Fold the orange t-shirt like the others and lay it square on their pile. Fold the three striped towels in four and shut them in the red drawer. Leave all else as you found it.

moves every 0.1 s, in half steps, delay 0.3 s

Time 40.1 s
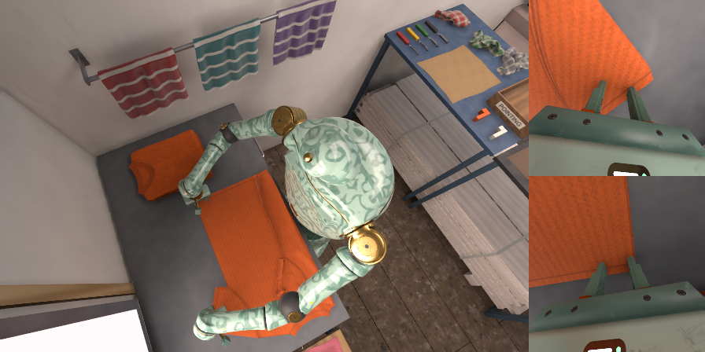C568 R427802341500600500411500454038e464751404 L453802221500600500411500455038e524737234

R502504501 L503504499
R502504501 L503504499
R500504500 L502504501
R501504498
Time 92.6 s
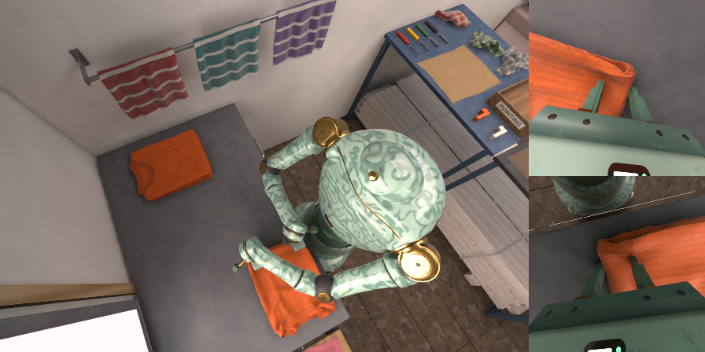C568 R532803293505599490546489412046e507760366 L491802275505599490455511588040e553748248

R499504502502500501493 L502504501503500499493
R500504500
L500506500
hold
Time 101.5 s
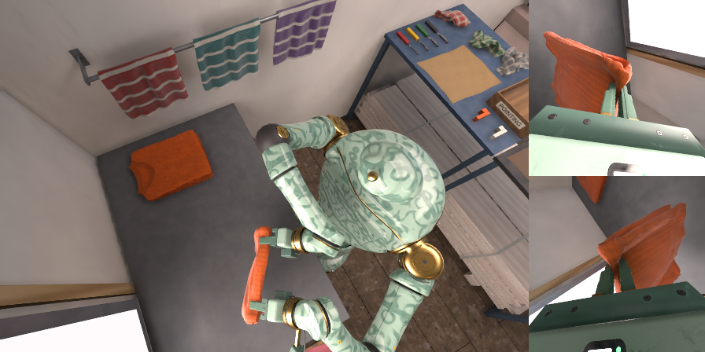C568 R496706281426567504567574494011e503658343 L492705238426568503433426507007e574717202

R458494485498476512500 L497492489500476513500e495508506
R458494485498476512500 L496494491498476512500
R456494484499476515500 L494494490498476512500
R456494484499476515500 L494494490499476515500
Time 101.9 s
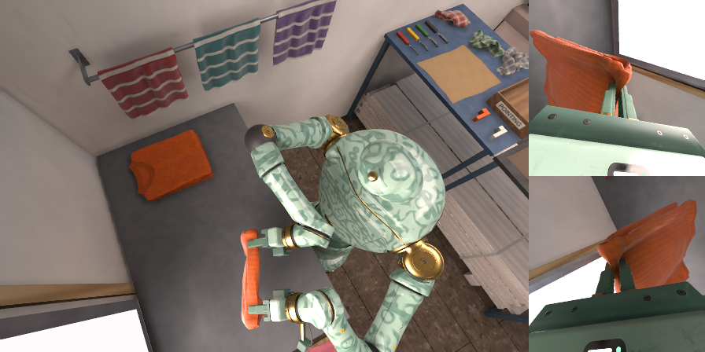C568 R487704279420559490559580505011e494668347 L491703235420560489441420496007e573718202

R457494482499476515500 L494494490499476515500
R456494480497476514500e475580518 L494494490498476512500
R455494479495476513500e479580518 L491494491496476512500
R453494478494476512500 L489496490496476512500
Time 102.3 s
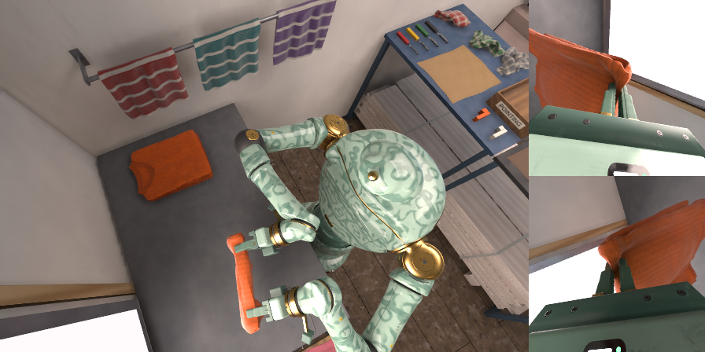C568 R478703275418552475550586514011e486683352 L489702233418551474451414487007e571719204

R452494475494476512500 L487496491494476512500
R451492472494476512500 L484494492492476512500
R452494471492474512500 L480494492493476510500
R449496469492474512500e493502539 L478496491493476510500
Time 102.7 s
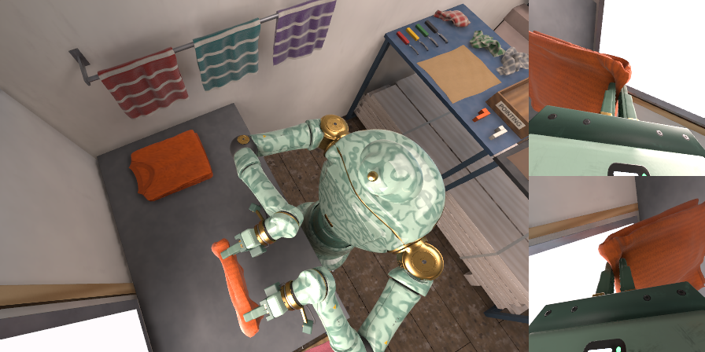C568 R467703270420544459539590520011e483697357 L487702230420543459461410480007e567719207

R447496468492474512500e497458541 L475498492493476510500
R451494468493476510500e503418538 L477496493494478511500
R469496482495484506500e505434525 L488496496496486507500
L497498501
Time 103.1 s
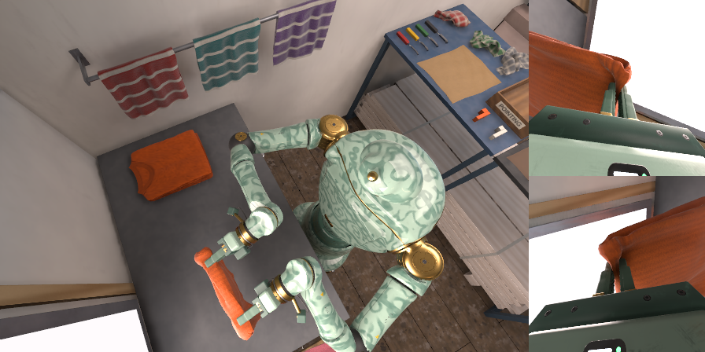C568 R456702264425535444527594521010e481697364 L482701228426535443472406479007e561719212

hold
L502498501499500502500
hold
hold
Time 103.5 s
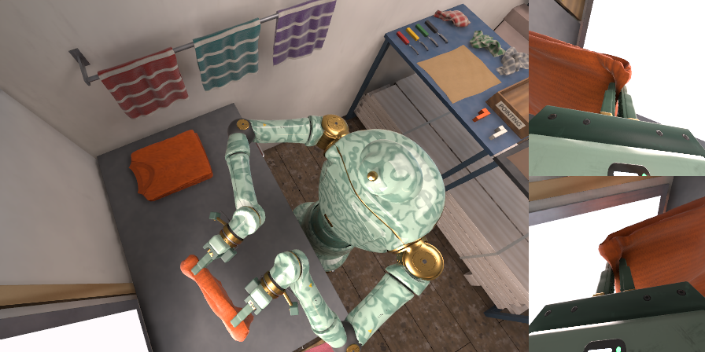C568 R450702260429530436522595521010e482688367 L479701228430531436477405479007e558720215

hold
hold
hold
hold
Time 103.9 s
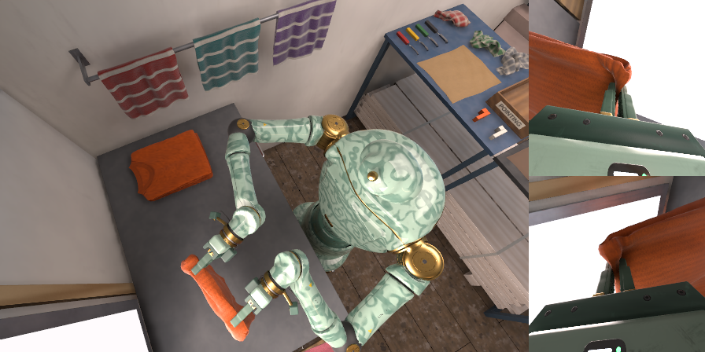C568 R450702261429530436522595521010e482688367 L479701228430530436477405480007e559720215

hold
hold
hold
hold
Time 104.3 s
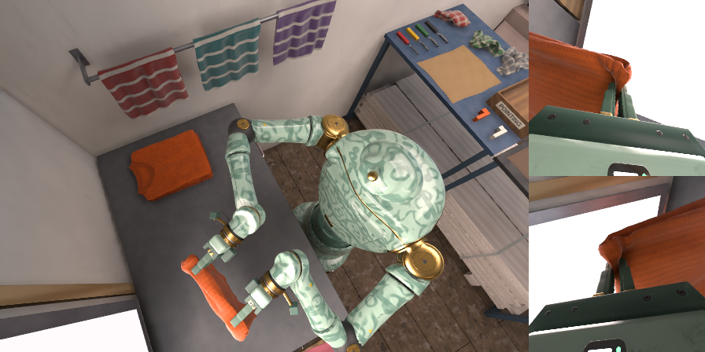C568 R450702260429530436522595521010e482688367 L479701228430530436477405480007e559720215

hold
hold
hold
hold
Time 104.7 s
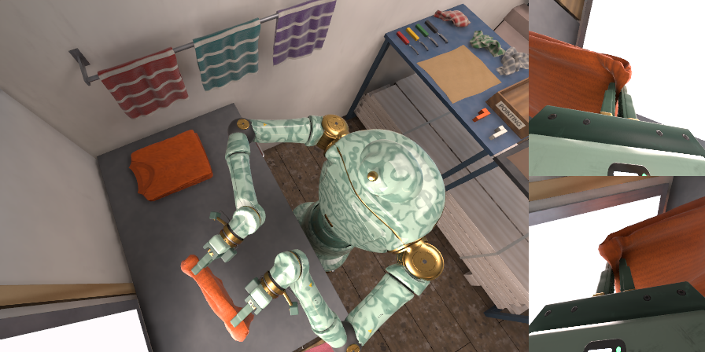C568 R450702260429530436522595521010e482688367 L479701228430531436477405480007e559720215

hold
hold
hold
hold
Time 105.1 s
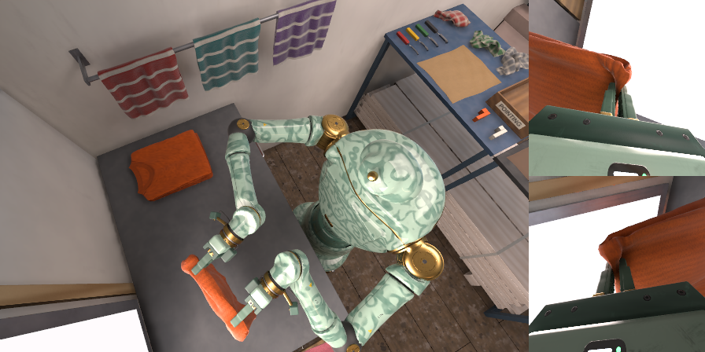C568 R450702260429530436522595521010e482688367 L479701228430531436477405480007e559720215

hold
hold
hold
hold
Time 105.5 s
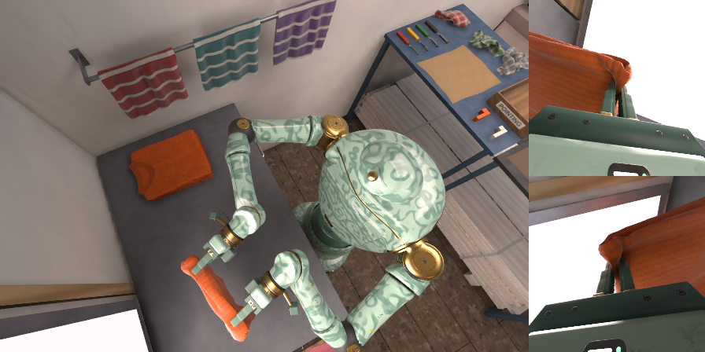C568 R450702260429530436522595521010e482688367 L479701228430531436477405480007e559720215

hold
hold
hold
R502494501 L502496501e499506506
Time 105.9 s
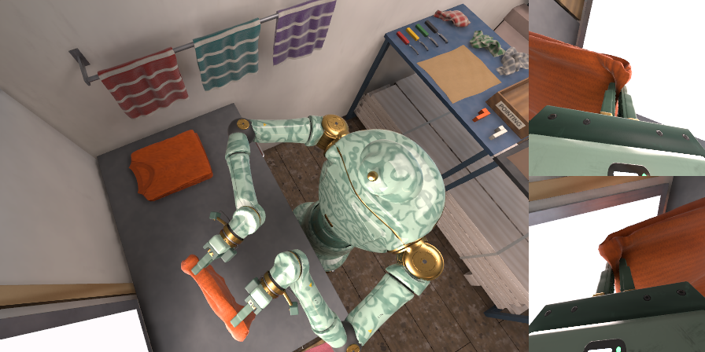C568 R450702260429530436522595521010e482688367 L479701228430531436477405480007e559720215

R502482501e504480502 L502484501e494520524
R504466502e510460503 L504466502e493524544
R504454505e514446503 L505454503e494518555
R503450504e514444503 L505452503e495510558
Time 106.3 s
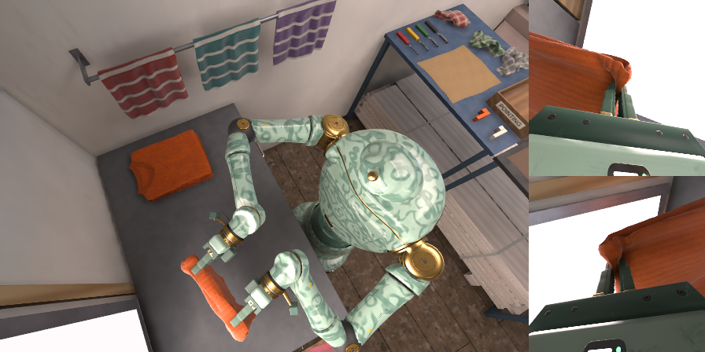C568 R450700260429530436522595521010e482686367 L479699228430531436477405480007e558722217

R502458501e513448500 L502458501e496508561
R498472499e512456499 L498470499e498508560
Re507474499 L498488499500500500500e498520555
R500498500 L500500500e497520537
